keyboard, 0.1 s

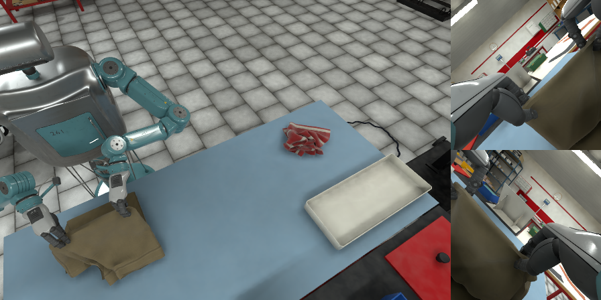R -519 771 223, 25 91 -32, 56 -41 -72, 5, tips 17 29 125, 22 49 125, 6 48 127. L -348 771 314, 11 91 -40, -26 41 87, 5, tips 17 -29 125, 22 -49 125, 7 -48 126. Base. Camera 956, -2 81 59, 100 2 0

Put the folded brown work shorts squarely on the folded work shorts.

R> a3 f6 w5 x5 L> a2 f6 w5 x5
